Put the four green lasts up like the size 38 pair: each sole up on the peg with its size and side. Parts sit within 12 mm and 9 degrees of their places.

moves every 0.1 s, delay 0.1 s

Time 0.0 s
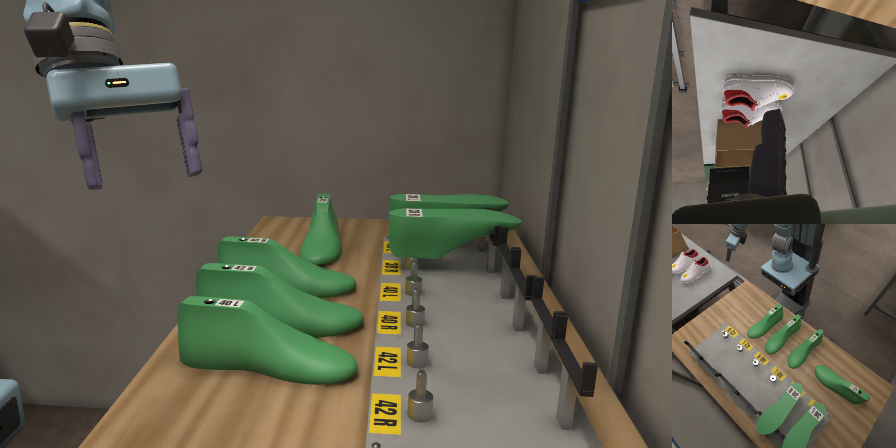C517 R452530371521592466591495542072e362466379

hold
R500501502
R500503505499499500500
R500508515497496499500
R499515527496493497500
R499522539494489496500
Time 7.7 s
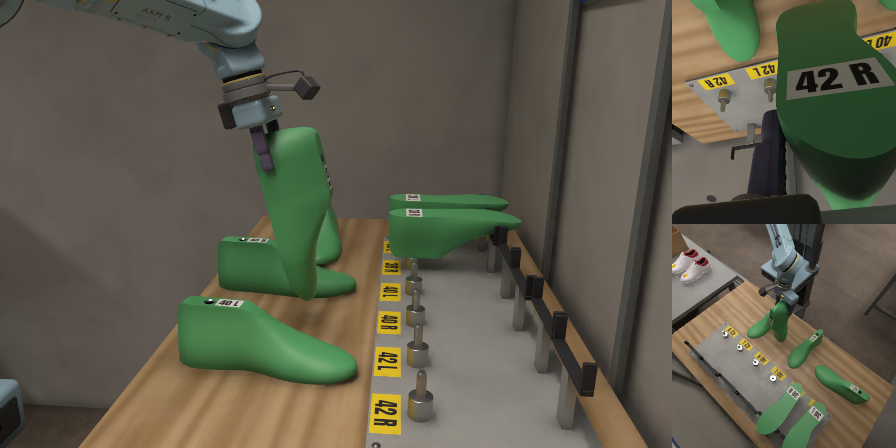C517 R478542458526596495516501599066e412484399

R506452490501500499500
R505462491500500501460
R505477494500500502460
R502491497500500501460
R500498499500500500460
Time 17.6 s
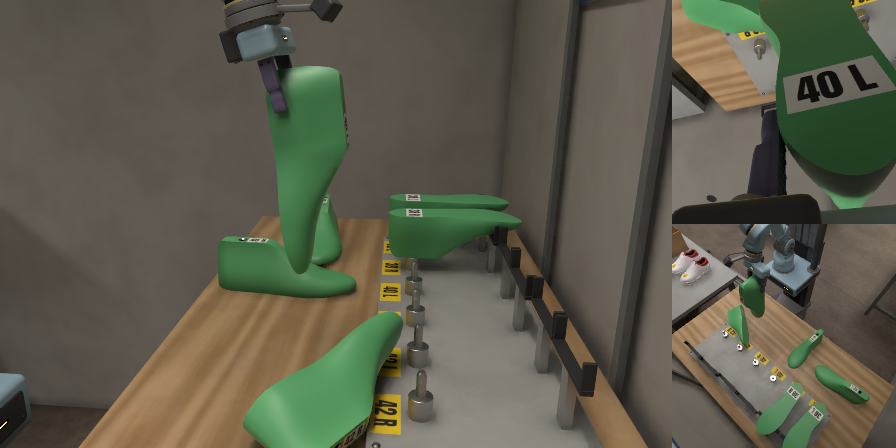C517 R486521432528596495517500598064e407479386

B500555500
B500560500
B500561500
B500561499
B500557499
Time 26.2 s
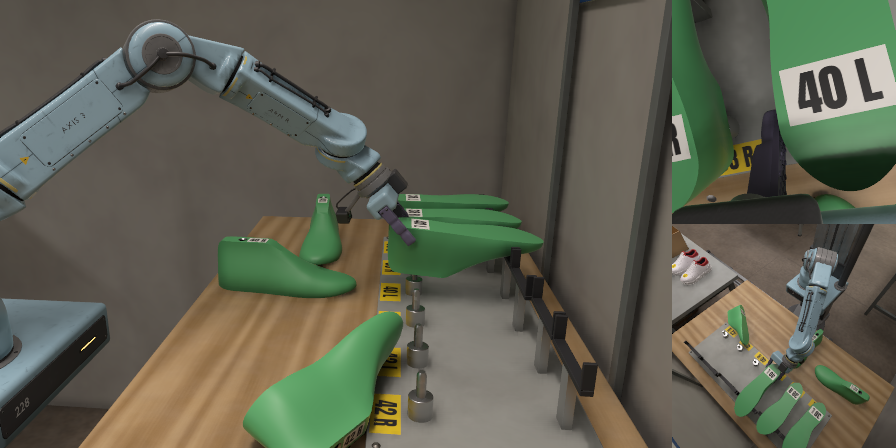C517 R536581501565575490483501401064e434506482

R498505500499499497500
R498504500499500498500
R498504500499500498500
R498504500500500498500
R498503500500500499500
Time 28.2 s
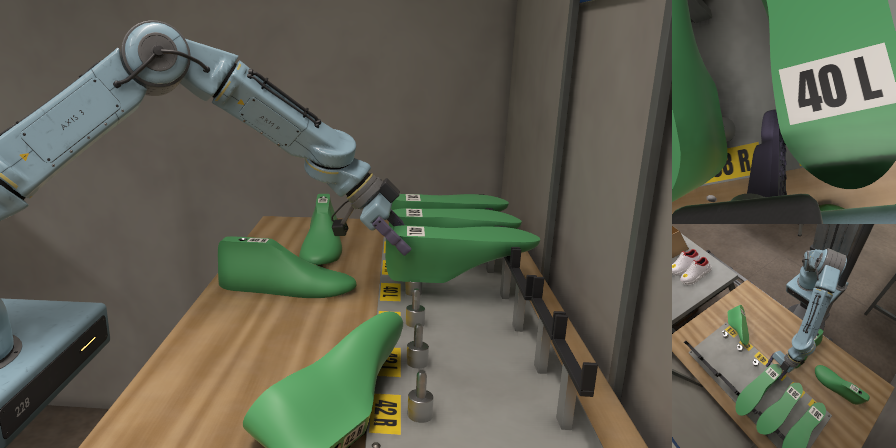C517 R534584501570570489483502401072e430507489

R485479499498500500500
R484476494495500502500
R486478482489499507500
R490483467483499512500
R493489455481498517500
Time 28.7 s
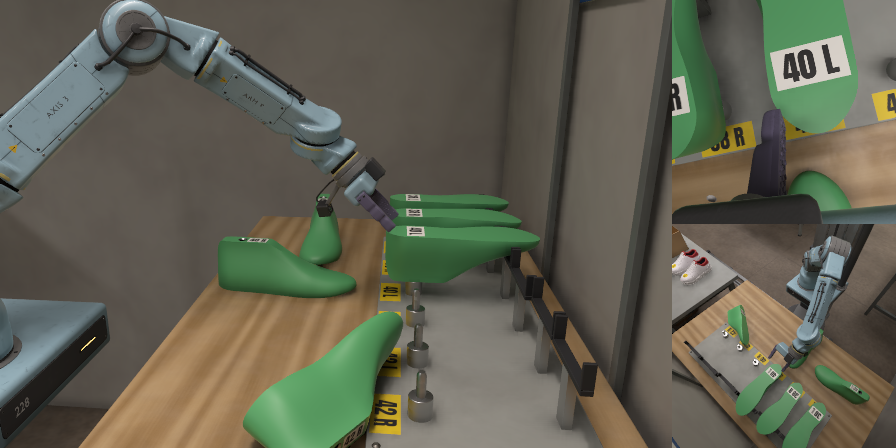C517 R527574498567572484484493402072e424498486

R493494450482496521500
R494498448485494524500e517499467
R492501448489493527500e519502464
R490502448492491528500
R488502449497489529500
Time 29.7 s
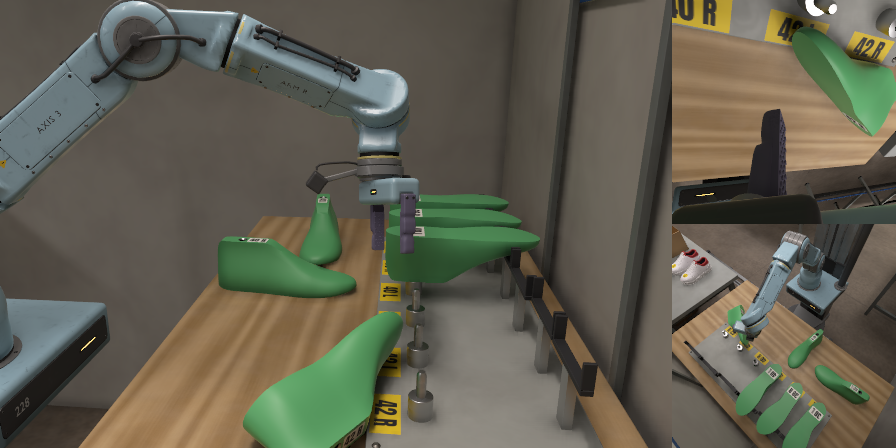C517 R516572446497597476542479412072e439501449

R487511453525481514500
R487514457525482508500
R489516467522486502500
R493512480515491499500
R496507489508495499500
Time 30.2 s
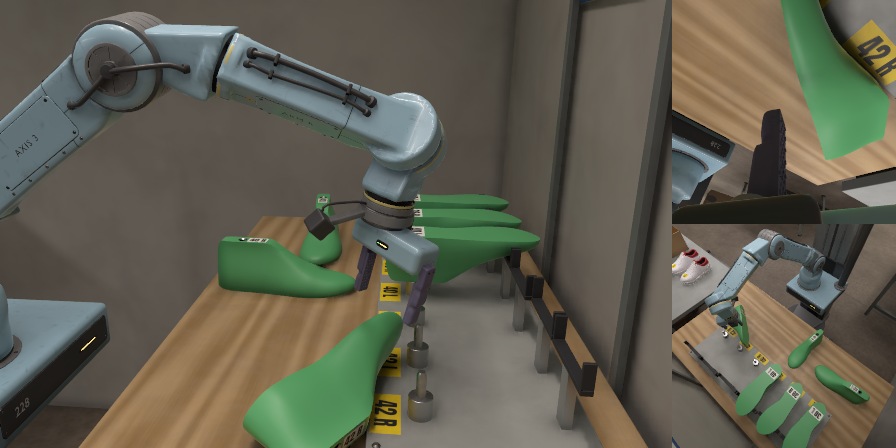C517 R509577423478597512569524431072e442506422

R498503497503498500500
R499501499501500500500
hold
hold
R500502500
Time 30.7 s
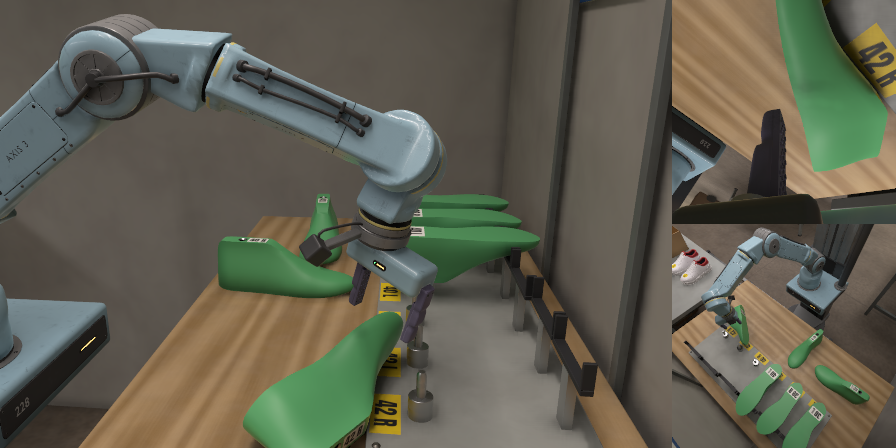C517 R508580420478596519572529437072e442507418

R499507501
R496515502
R493522503500501500500
R493525503
R494524504499501500500
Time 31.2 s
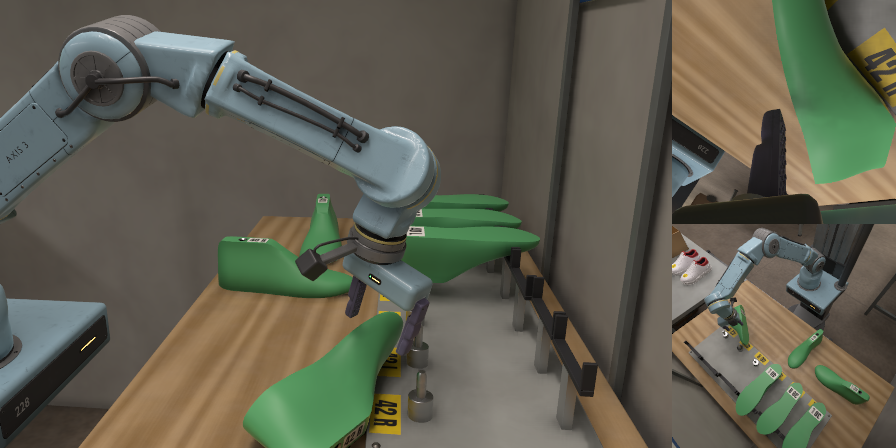C517 R507586420478596519571529436072e442508417

R496522504
R497519504
R497517504
R497514504
R498509502
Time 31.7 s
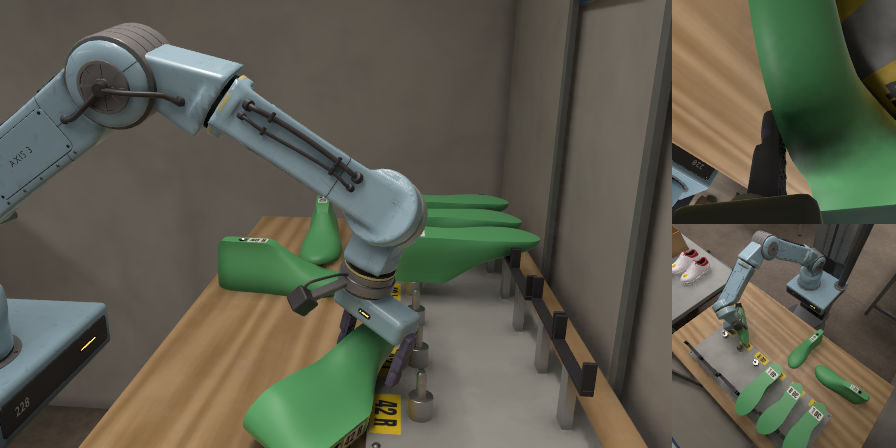C517 R504597422478596518571528435072e443510417

R499505501
R500502500
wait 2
R500500500
R500500500500500500460
R500500500500500500460
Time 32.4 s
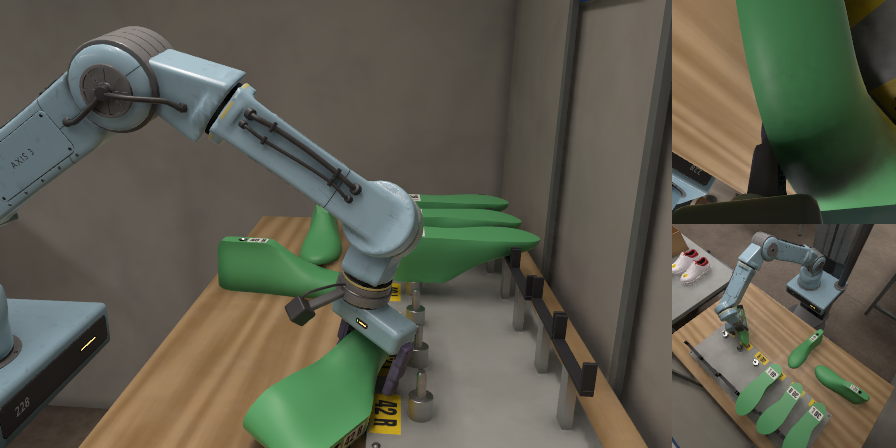C517 R504600423478596518571528435072e444511417

R500500500500500500460
R500500500500500500460
R500499500500500500460
R499499500500500500490
R499500500500501500490
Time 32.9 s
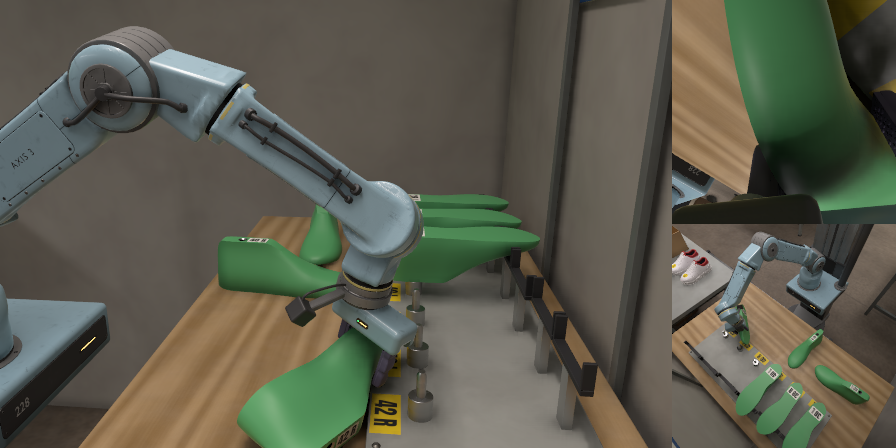C517 R504600423479596518571528436053e444511417

R499500500500501500490
R499500501501502501490
R496500504501504501500
R493500507500507500500
R489501509498509499500
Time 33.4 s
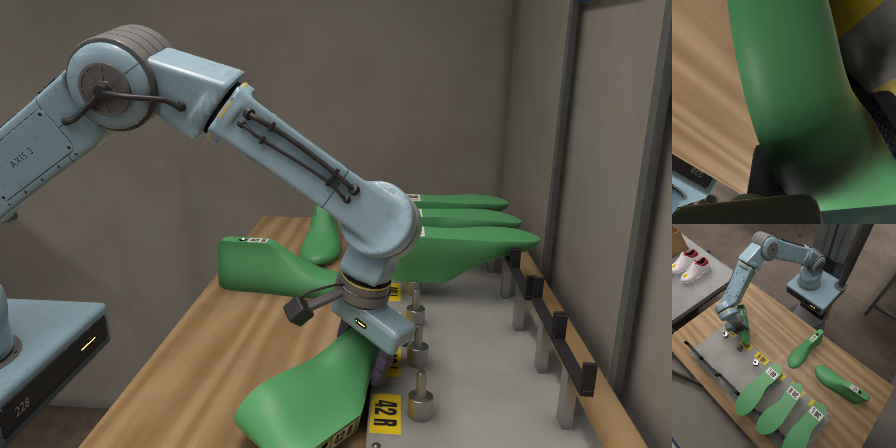C517 R503600423480596519570528434052e443510417

R488501510496509497500
R489501510491507494500
R491502508487504491500
R493502506485502488500
R494502504483501487500
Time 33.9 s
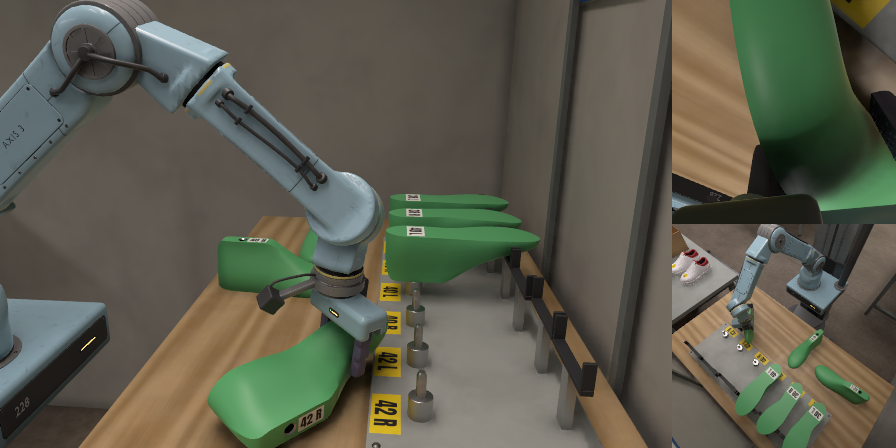C517 R498600428492599510563513423052e438500424

R495502504482501487500
R496502503482500487500
R497503503483500487500
R497503503484500488500e494497545
R497503503486499489500
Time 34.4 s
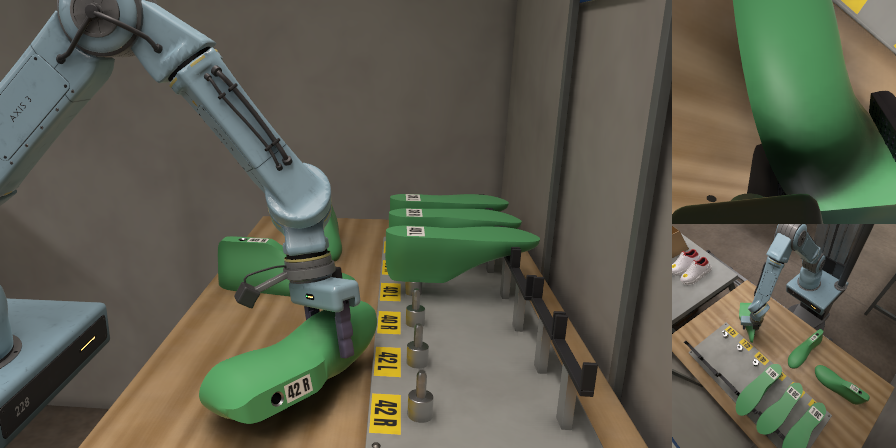C517 R496601430516596479560473425052e432492445

R498504502488499490500
R498504502488500491500
R498505502488500491500
R498505502488499492500
R498505502488499492500
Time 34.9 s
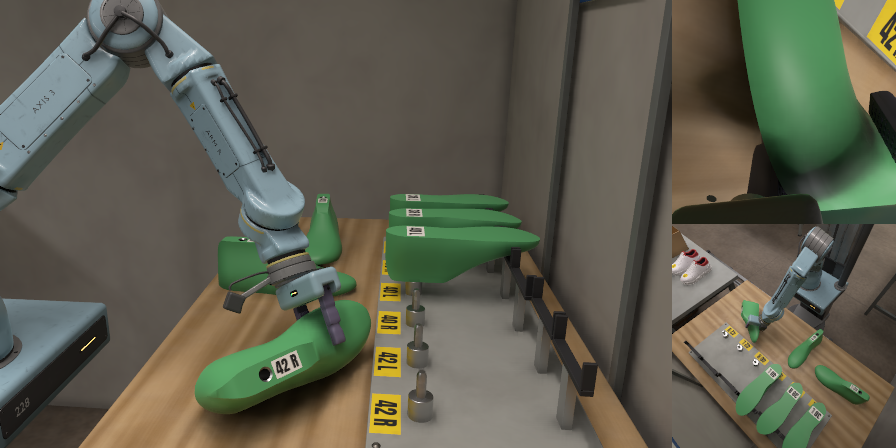C517 R495602432534584457552445434052e429497473

R498506502487500491500
R498506502487500490500
R498506502487500490500
R499505502488500491500
R499504502491500493500
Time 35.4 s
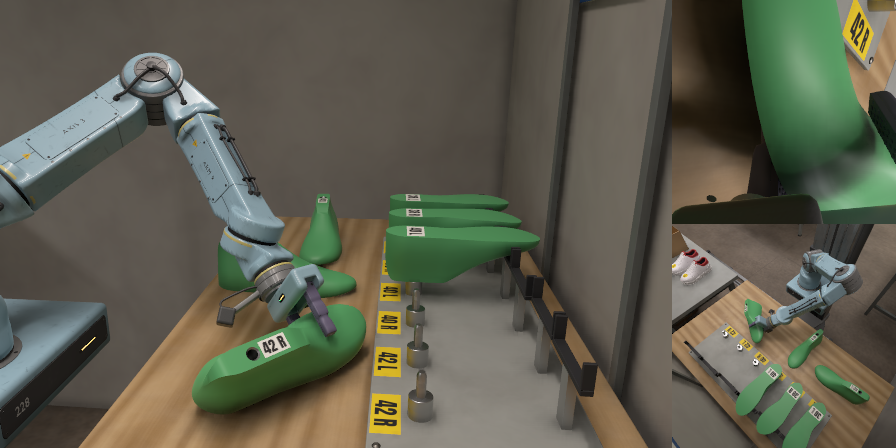C517 R494604433549563439540422451052e423524512

R500502501495500496500
R500501500
R500501500500500500500
hold
hold
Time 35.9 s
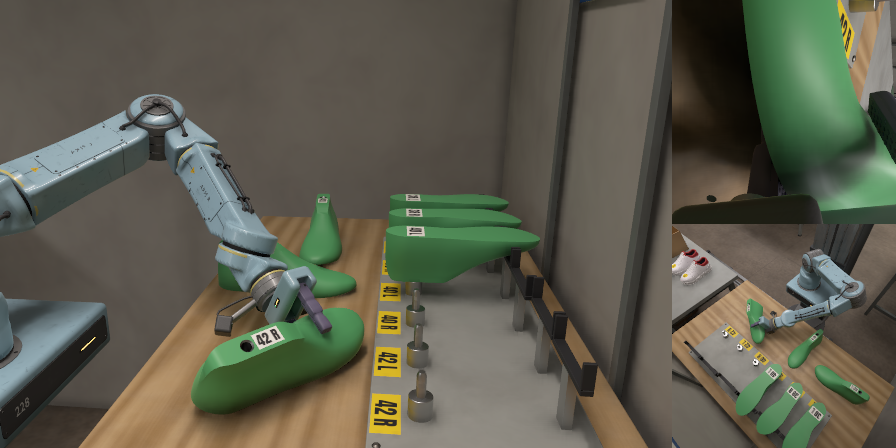C517 R493605434553553434534415459052e419538522

R500501500500500500520
hold
hold
hold
hold
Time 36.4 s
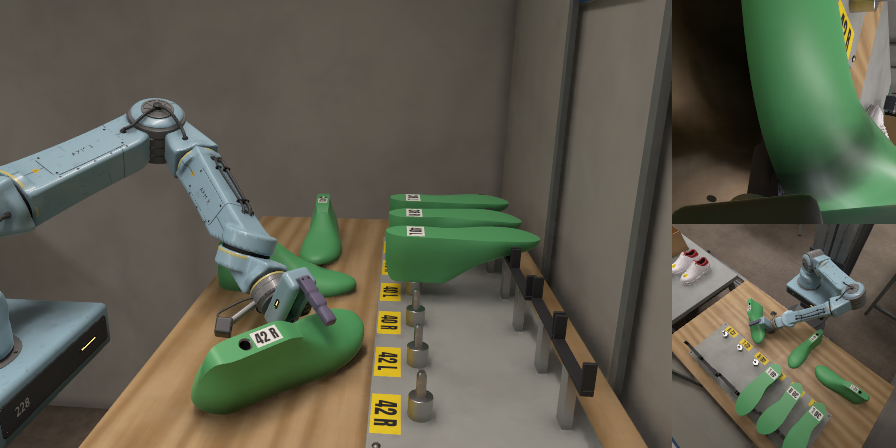C517 R493605434553552433533415460072e419539522

R500499501
R499500502
R496500505
R493500508
R491499510
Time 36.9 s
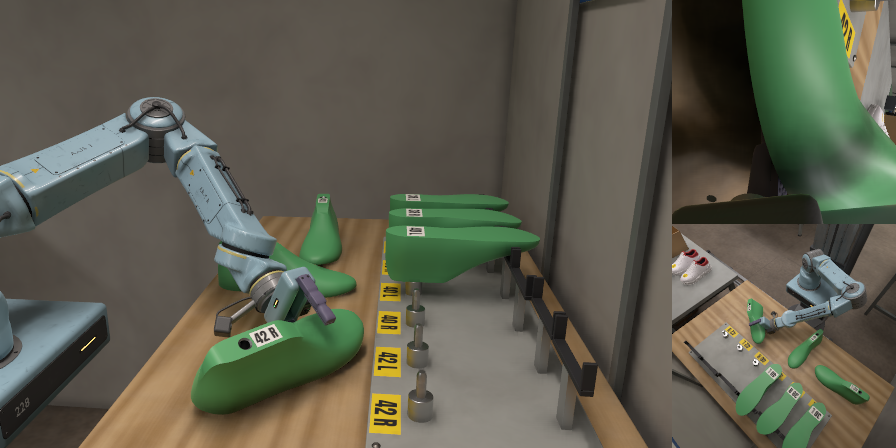C517 R493605435553552434533415460072e418539523

R490500511
R490500512
R491500512
R491500512
R490500512
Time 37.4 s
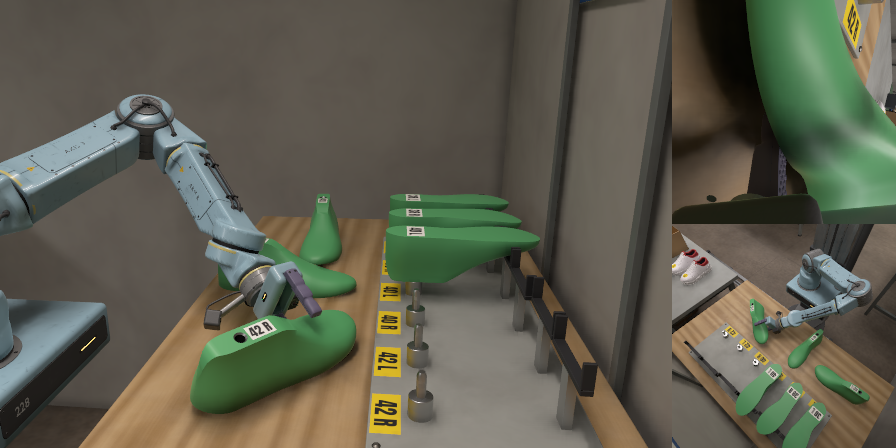C517 R488605441553552434533415460072e412538526

R490499512
R491497512501500501500
R492489511503500502500
R493481509504500503500
R494472507506500505500
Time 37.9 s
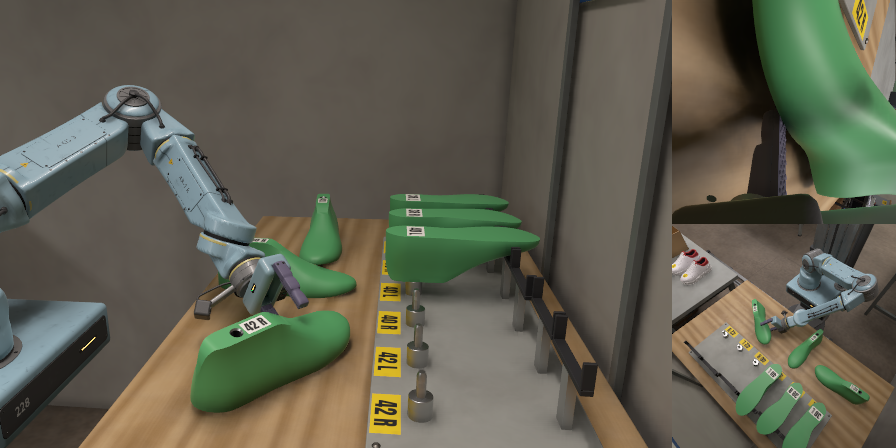C517 R483604447552555435535416458072e405532527

R496466506508500506500e494432461
R498462504509500507500e492433454
R498461504509500508500e488439451
R497461504509500508500e486445447
R497462503509500507500
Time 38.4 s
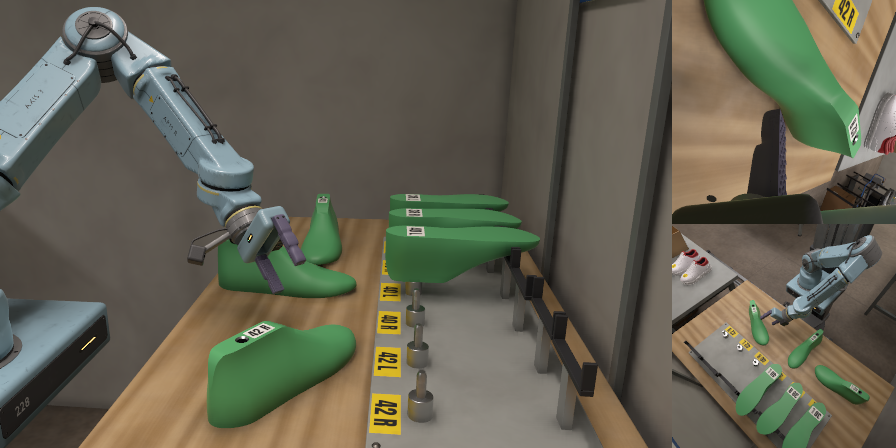C517 R481585450545569443544428447072e400499507

R498466503507500506500
R499479502504500504500
R500490502502500502500
R500496501501500501500
R500499500
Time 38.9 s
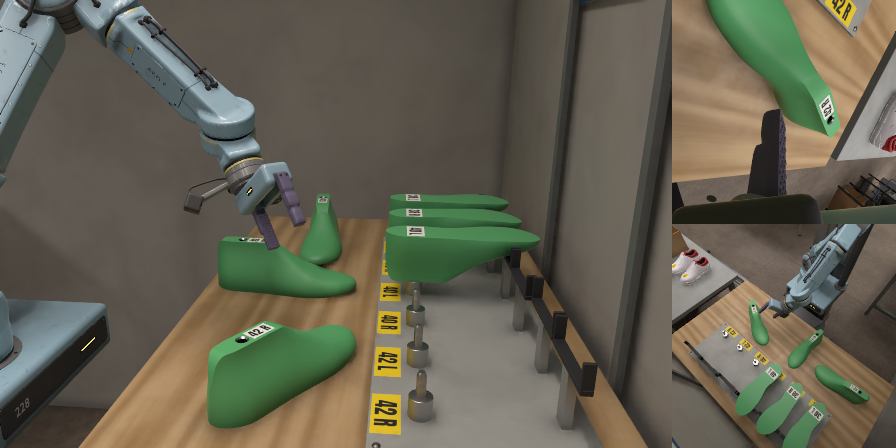C517 R480571451538579452550438439072e395482487

hold
hold
R500500499501502500500
R500501498502506500500
R500501495506514501500
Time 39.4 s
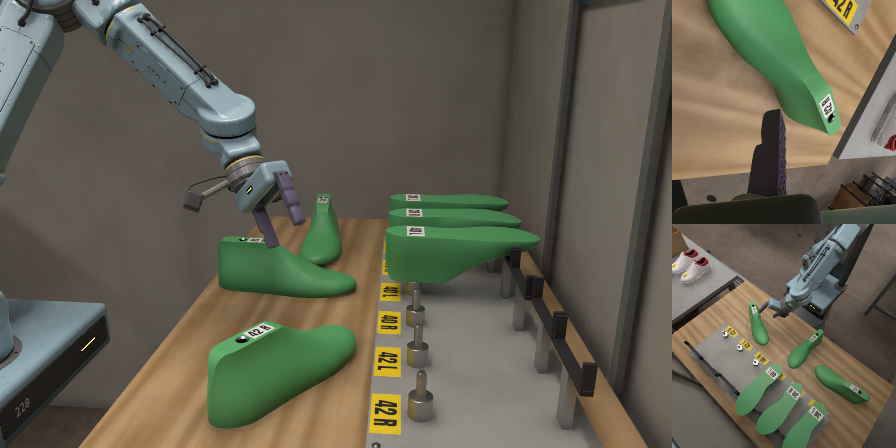C517 R480571451537579452548439437072e395482487

R500501492509522502500
R500500487512530502500
R500501485515536503500
R501500484516539503500
R502500483516539504500
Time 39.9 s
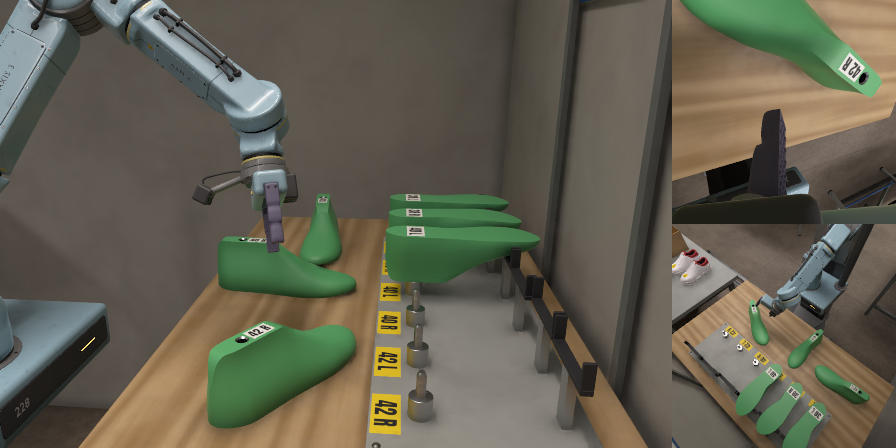C517 R480571445510590458510457410072e404484482

R502500483517539504500
R502501482517539504500
R502501481517538504500
R502501481517537504500e526509476
R502500479518537503500e523508474
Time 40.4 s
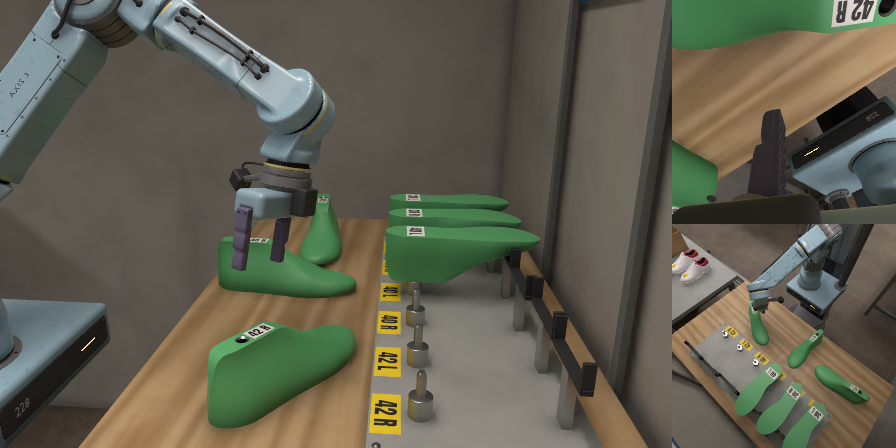C517 R481571435483598492446484418072e419488471

R502499480518537502500
R502497478519536500500
R502495477521537499500
R501495476523536499500
R501497474524536499500
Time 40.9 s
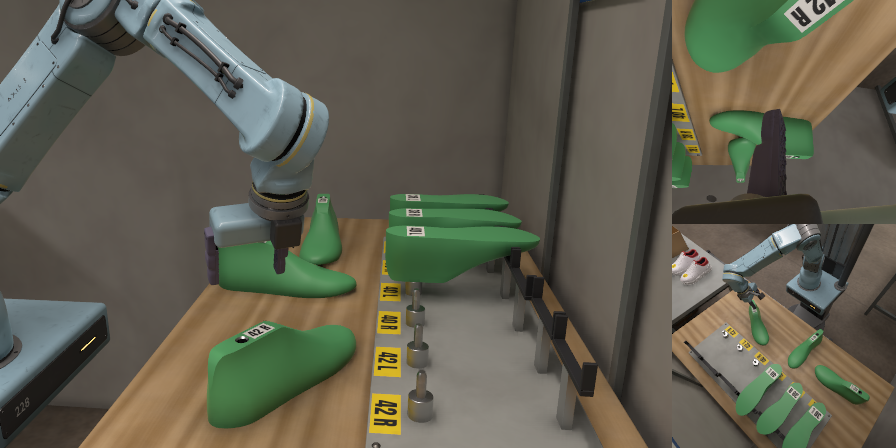C517 R482570424492592538405504471072e428490454

R500502474524534498500
R499506474525534497500e509508468
R497511474526533497500
R494515475526531496500
R492517478522527495500
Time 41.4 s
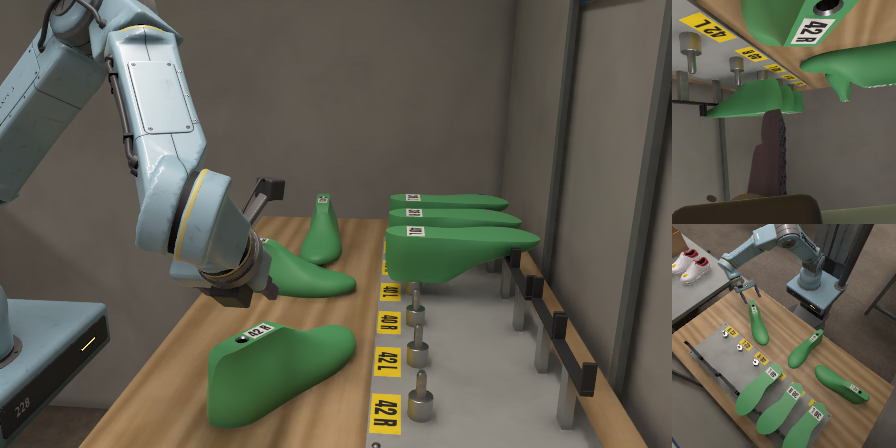C517 R481573410532565569407506537072e432493436

R493516483518522495500
R495511490512513496500
R497506495506506498500
hold
R500501500
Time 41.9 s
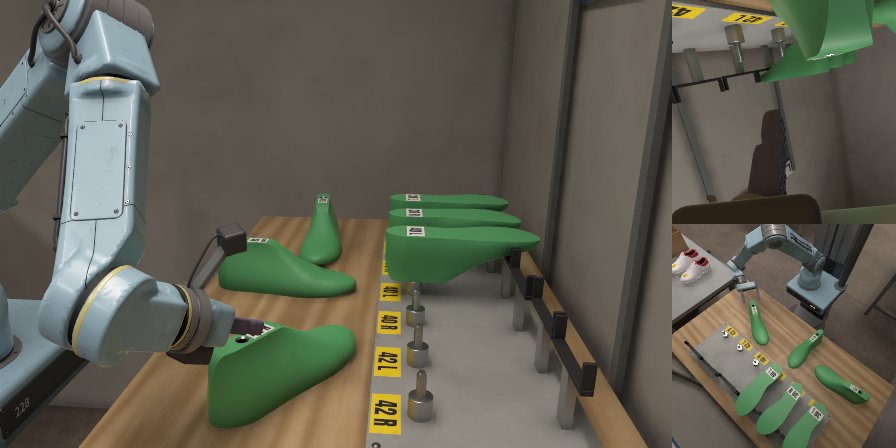C517 R478579403556544570422500562072e435498423

R500500500500500500500
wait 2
R499503500
R499508499
R498518497
R496528495
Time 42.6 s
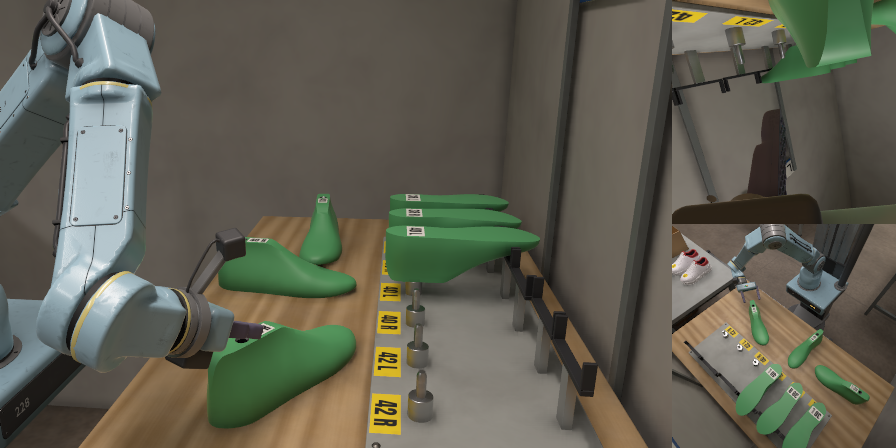C517 R478581403556544570422500562072e436499422

R496534495e517524488
R498535497
R500533500
R500529501
R502521503
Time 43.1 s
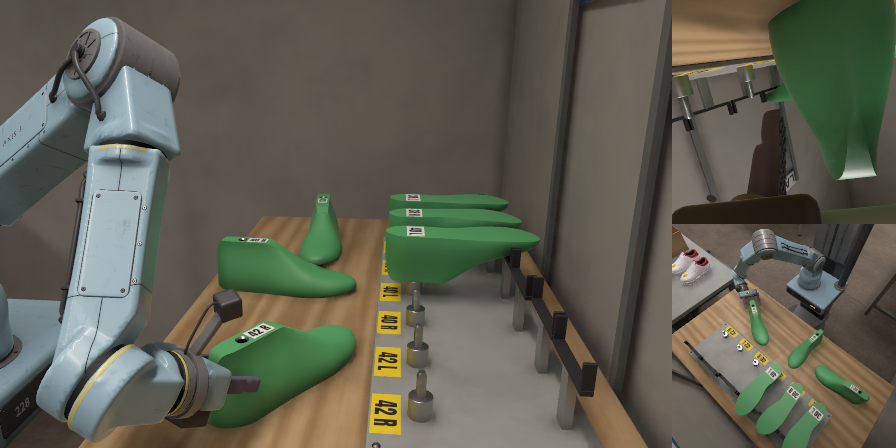C517 R477598401556544570422500562072e444511416

R504514505
R505508506
R504505505
R503503504
hold
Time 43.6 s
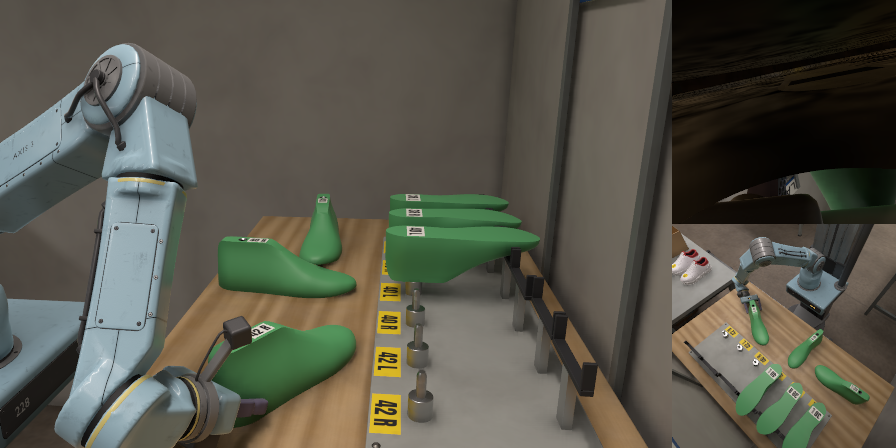C517 R479605404556544570422500562072e447516416

hold
R500500500
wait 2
R501501501
R503502502
R503503503500499500500
R504503503
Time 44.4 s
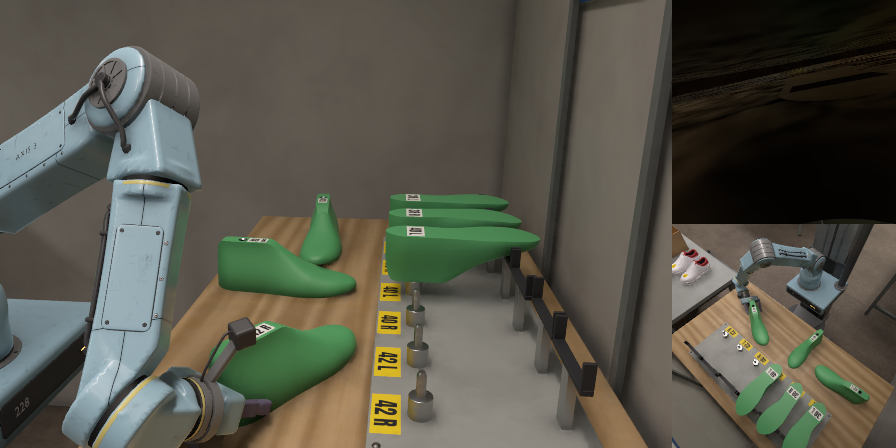C517 R480606404556544570422500562072e448517417

hold
hold
hold
R501501501500500500460
R501501501500500500460
R501501501500501500460
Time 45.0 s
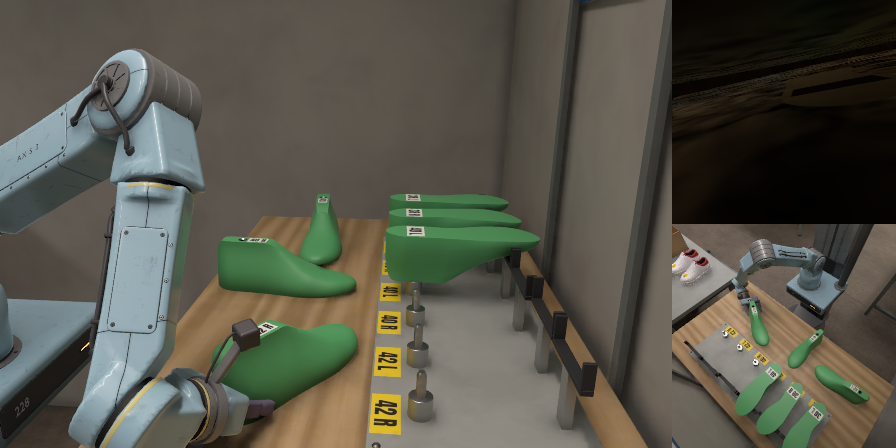C517 R480606405555544571421500561071e448518417

R501501500500501499460
R500501500500500500490
R500501500499500500490
R500501501499500500490
R501499501
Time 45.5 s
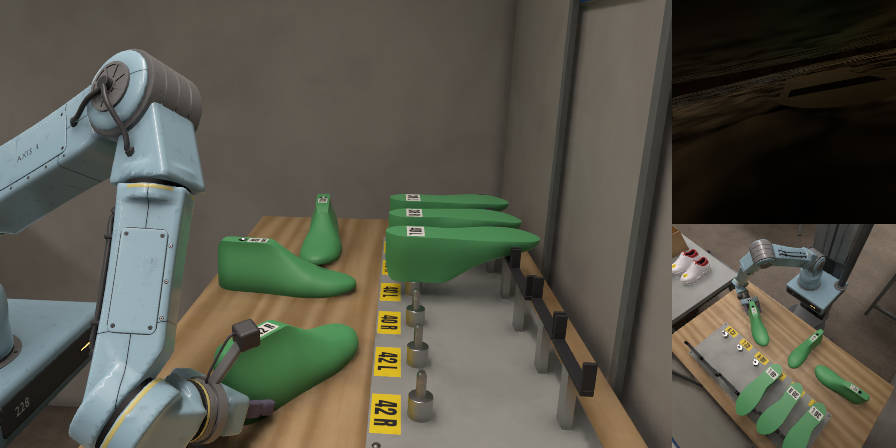C517 R480606405555544571421500561066e448518417

R501495501498500501500
R502487503495500503500
R502478505493500505500
R503471507491500507500
R504465507490500508500e489475542
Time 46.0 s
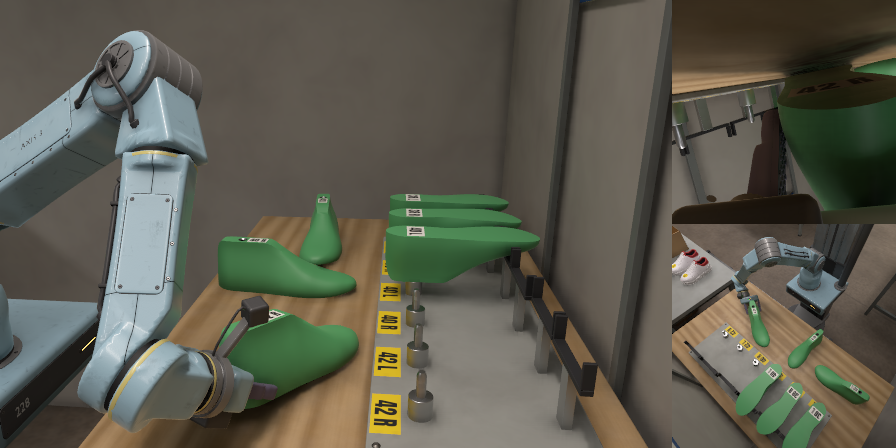C517 R481600407552554566421500561066e447513424

R505461509489500509500e486475546
R507460510487500511500e482476547
R508458511485500512500
R508457511484499513500
R508458511485500513500
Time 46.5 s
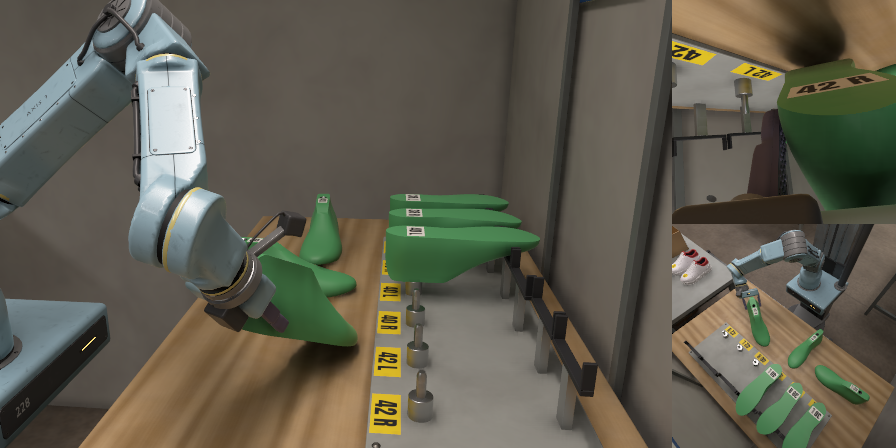C517 R485580412538579548421501561066e439500450

R509462511486500512500
R509467511487500511500e492501530
R508470511488500510500e495504526
R507475510489500509500e496503519
R506477508490500508500e497502513
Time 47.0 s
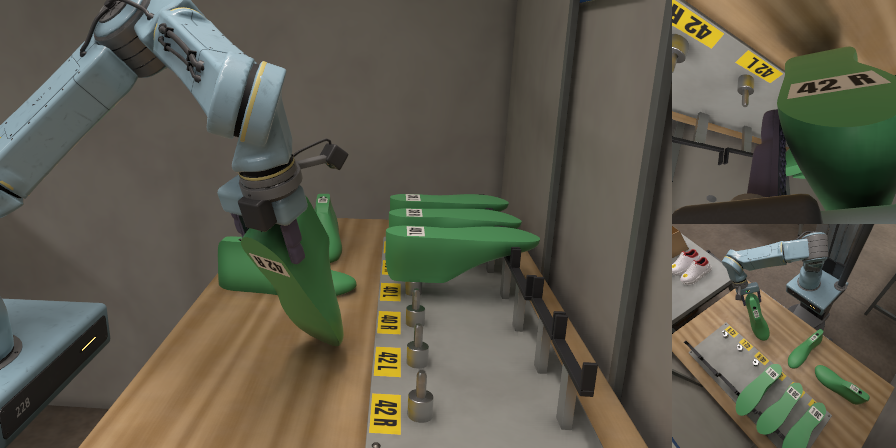C517 R489562418519595524421501561066e432498469

R505482506493500506500e498502509
R503487504495501504500e499502505
R502489503496500504500e500501503
R502489503497500504500e500500501
R502490503498500503500e500500501
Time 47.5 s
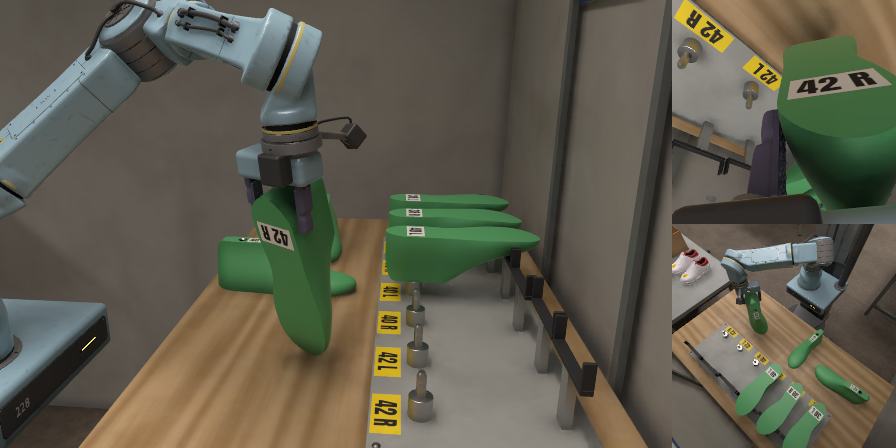C517 R491555420508599509421501561066e431500475

R501490503497500503500e499500501
R502488504497500503500e499499500
R502484503498500503500
R501475502499500502500
R501465502499500502500
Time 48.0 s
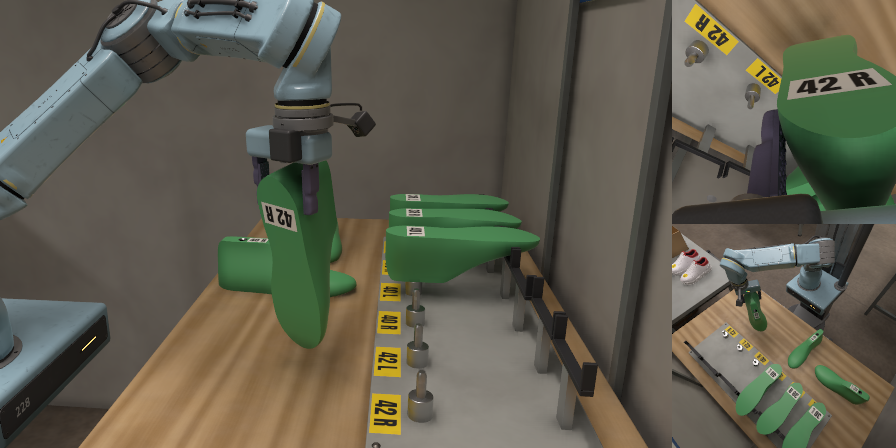C517 R492549422502600502421500561066e431500476

R501456502
R501452502500500500500
R501453501500500500500
R501459502500500500500
R501472501
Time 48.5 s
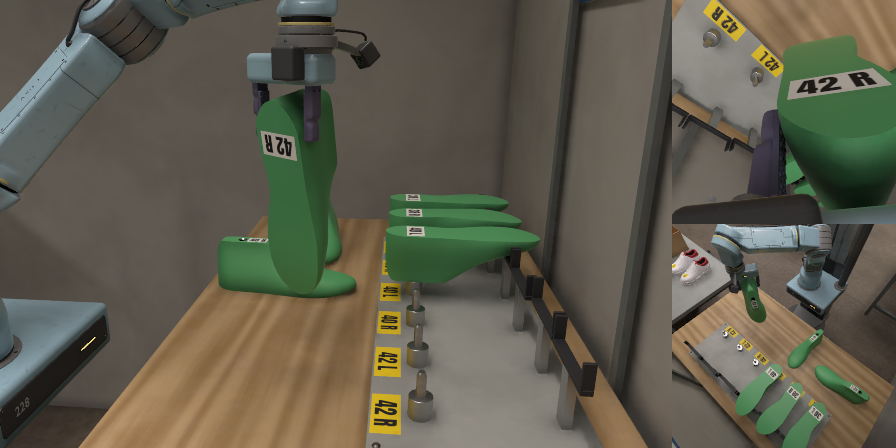C517 R493526423500600500421500561066e427493469

R500484501
R500493500
hold
hold
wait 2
R499498501502500501500
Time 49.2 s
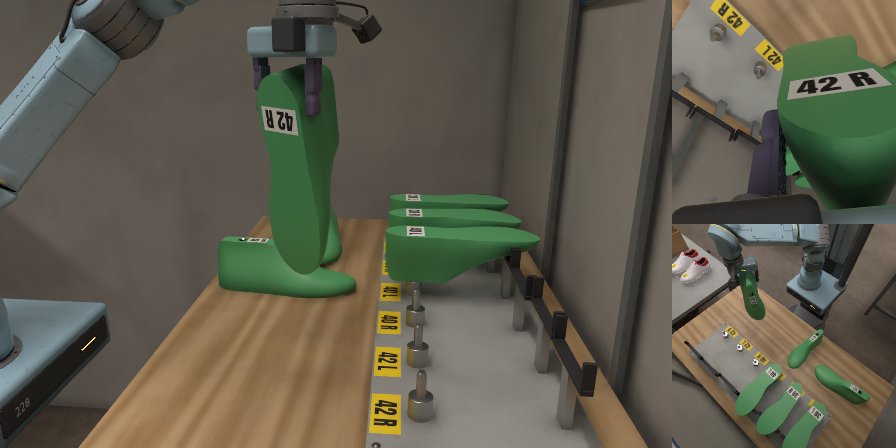C517 R493521423501600499421501561066e426491466

hold
hold
hold
R501498500503499500500
R503499499505496500500
R508499496510490499500
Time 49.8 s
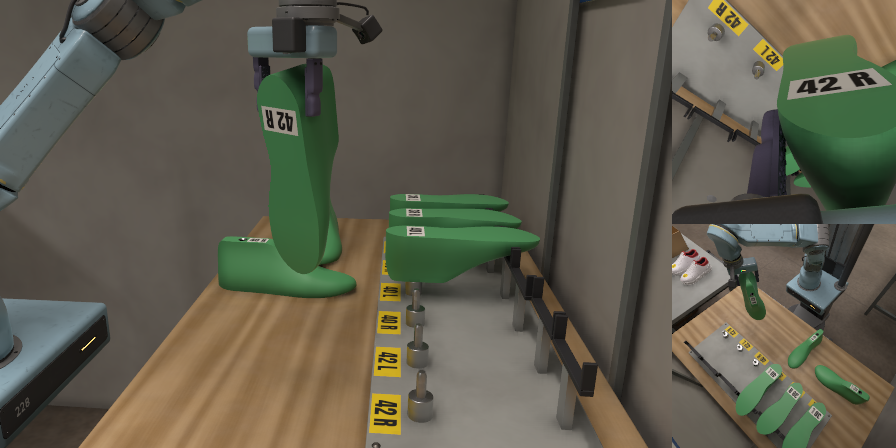C517 R494521423500600500420500561066e427491465

R513499494514484499500
R518499491513477499500
R521498491509471498500
R520497493500468497500
R518497494491468496500
